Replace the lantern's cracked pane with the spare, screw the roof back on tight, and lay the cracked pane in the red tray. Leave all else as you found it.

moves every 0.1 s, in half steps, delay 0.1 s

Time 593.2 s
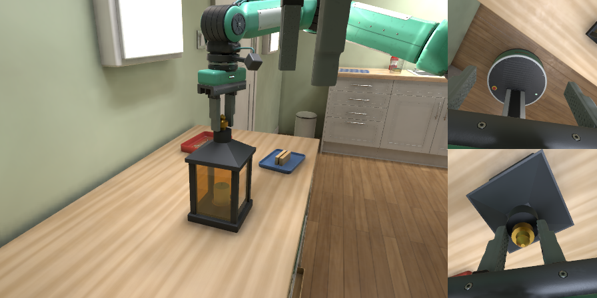C522 R499556408500600500444500417036e566491472 L521517328500600499493501600110e568474249

R501498498498392499500e493512496
R503498500501392498500
R501498498500392500500
R503498497500394500500e493512496
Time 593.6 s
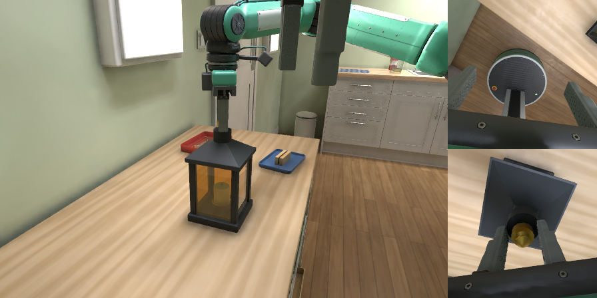C522 R499556408500600500518500402036e566493473 L521517328500600499494501600110e568474249

R503498500500394500500
R503498500500392500500
R503500500500392500500e494512498
R503498497500394500500
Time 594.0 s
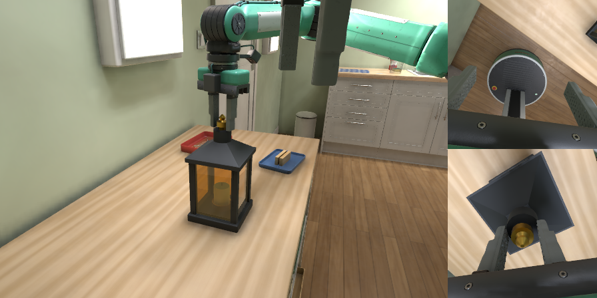C522 R499556408500600500582500443036e565496474 L521517328500600499494501600110e568474249

R503496497500394500500
R504498498500392500500e492508493
R503498500500392500500
R501498498500392500500
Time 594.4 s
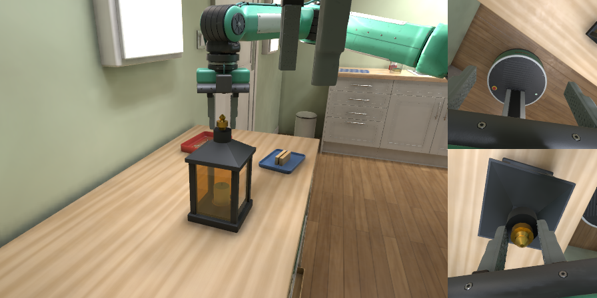C522 R499556408500600500598500518036e565498474 L521517328500600499493501600110e568474249

R501498498500394500500e494514498
R503498497500394500500
R504496498500392500500e495506496
R503498500500392500500
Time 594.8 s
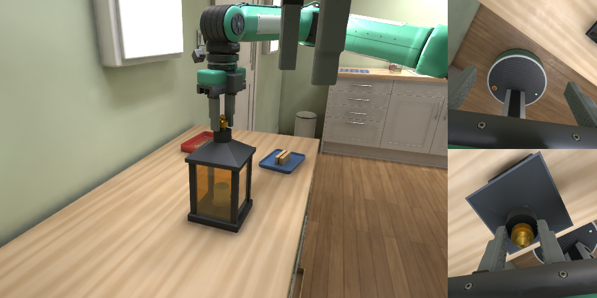C522 R499556408500600500558500582036e564500474 L521517328500600499494501600110e568474249

R503498500500394500500e495506496
R501500498500398500500
R503498497500416500500
R503498497500440500500
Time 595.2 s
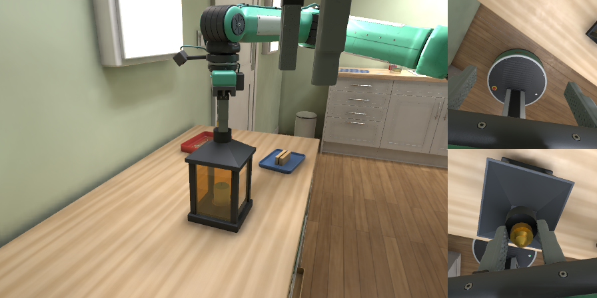C522 R499556408500600500484500599036e564502474 L521517328500600499493501600110e568474249

R504498498500468500500
hold
hold
R501496498500502500464
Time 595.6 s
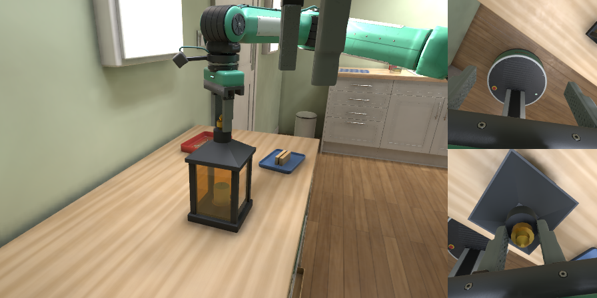C522 R499556408500600500457500590036e564503474 L521517328500600499494501600110e568474249

hold
hold
hold
hold
R501498498500514500500e498494496
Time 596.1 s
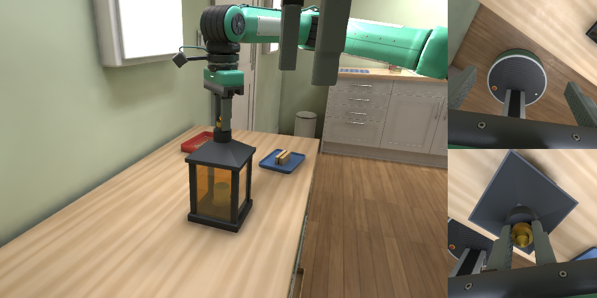C522 R499556408500600500458500591024e564503474 L521517328500600499494501600110e568474249

R501498498500536500500
R501498498502564501500
R501498498502590501500e498494496
R501498498502604501500
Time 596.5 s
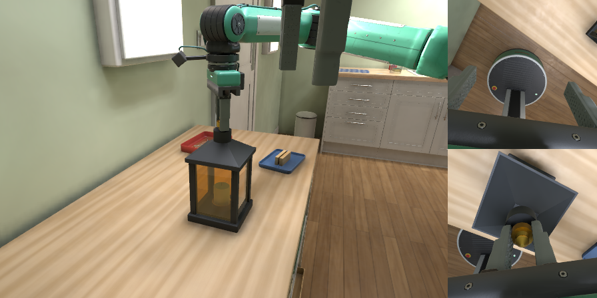C522 R499556408500600500482500598023e564502474 L521517328500600499493501600110e568474249

R503498500502608501500e498492496
R503498500502610501500
R503498500502610501500e498492496
R503498500502610501500
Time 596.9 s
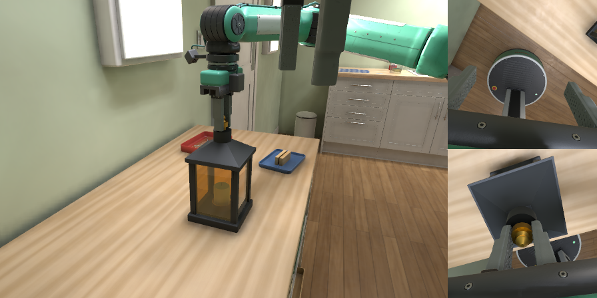C522 R499556408500600500547500588023e565500474 L521517328500600499494501600110e568474249

R503498500502610501500e497488492
R503498500502610501500
R503498500502610501500
R503498500502610501500e495488490
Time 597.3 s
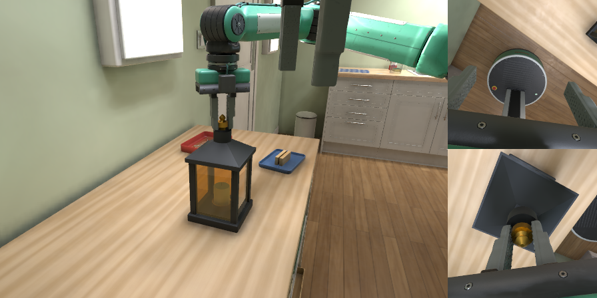C522 R499556408500600500598500517023e565498474 L521517328500600499493501600110e568474249

R503498500502610501500
R503498500502610501500
R503498500502610501500e497490492
R503498500502610501500
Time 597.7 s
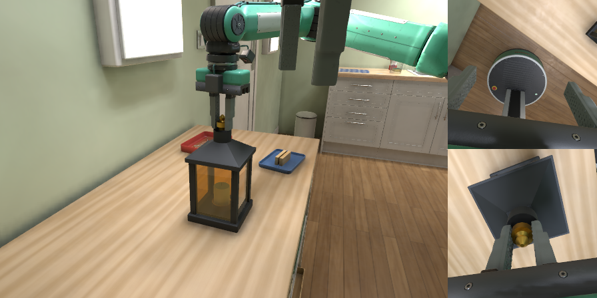C522 R499556408500600500581500441023e565496474 L521517328500600499494501600110e568474249

R503498500502610501500e498488493
R503498500502600501500
R503498500503584500500
R504498498501566498500e495492490
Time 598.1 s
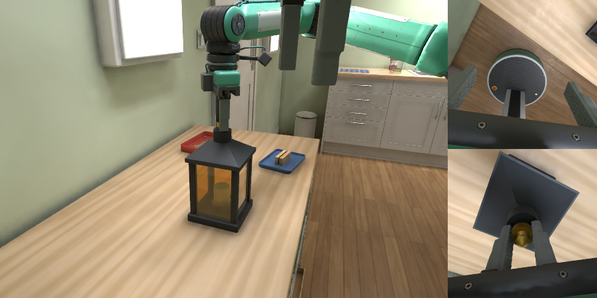C522 R499556408500600500517500401023e566494473 L521517328500600499494501600110e568474249

R504498498500550500500
R504498498500530500500
R504498498500514500500
hold
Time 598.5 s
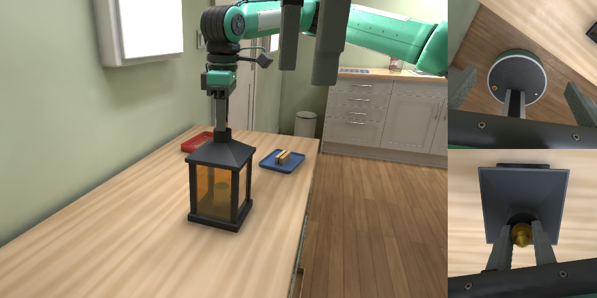C522 R499556408500600500482500402024e566493473 L521517328500600499494501600110e568474249

hold
R503498500500504500536
hold
hold
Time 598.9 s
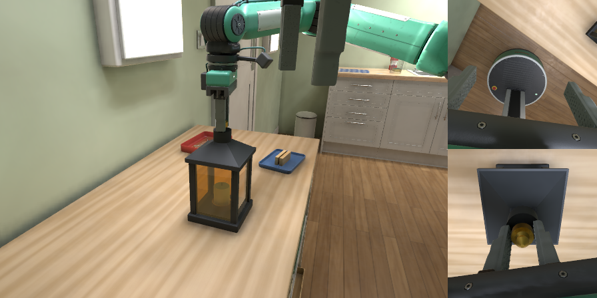C522 R499556408500600500481500402039e566493473 L521517328500600499494501600110e568474249

hold
hold
hold
R503492497
R503478497
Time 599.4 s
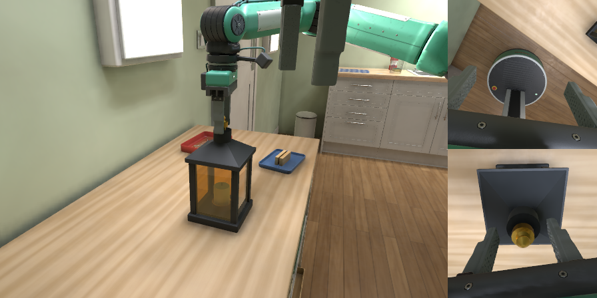C522 R499556408500600500479500402060e566493473 L521517328500600499493501600110e568474249

R503460497
R505438497
R515424495e507468492
R540424485e514462499
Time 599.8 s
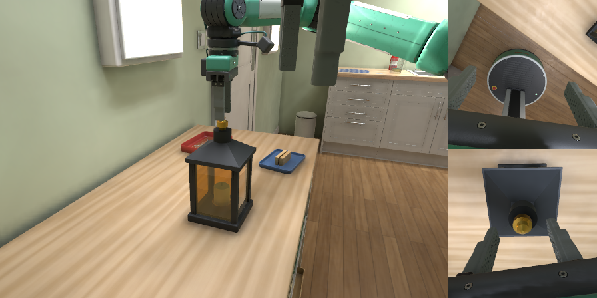C522 R500547408500600500479500402060e566490473 L521517328500600499494501600110e568474249

R564434476
R572448473
R568460474
R552472479
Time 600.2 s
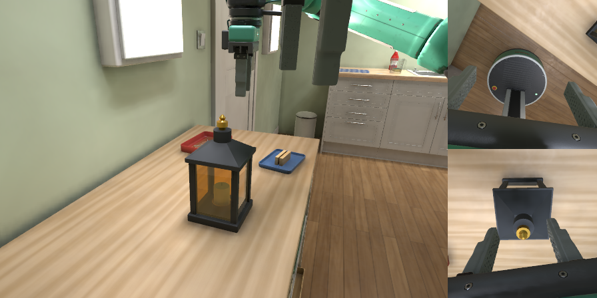C522 R512534403500600500479500402060e571483475 L521517328500600499494501600110e568474249

R535480488
R519490493
R508496497
hold
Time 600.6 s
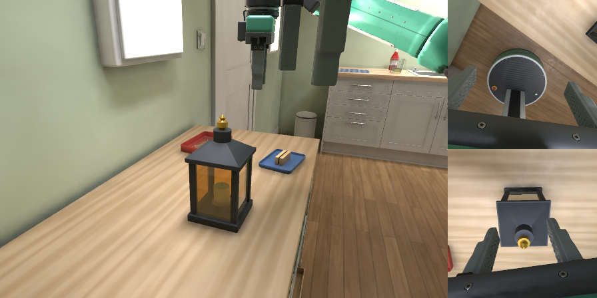C522 R518531401500600500479500402060e573482476 L521517328500600499493501600110e568474249

hold
hold
hold
hold
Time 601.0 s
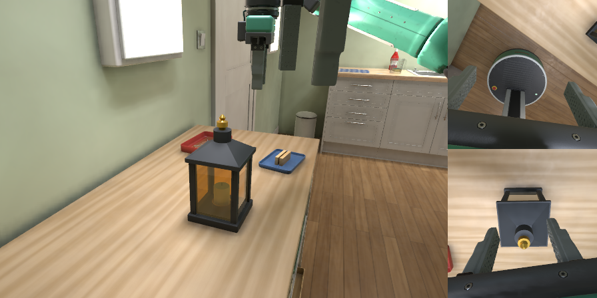C522 R518531401500600500479500402060e573482476 L521517328500600499494501600110e568474249

hold
hold
hold
hold
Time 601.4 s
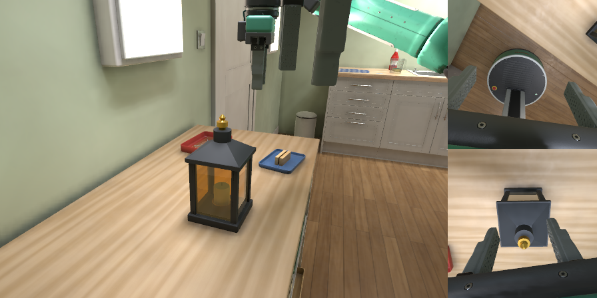C522 R518531401500600500479500402060e573482476 L521517328500600499494501600110e568474249

done
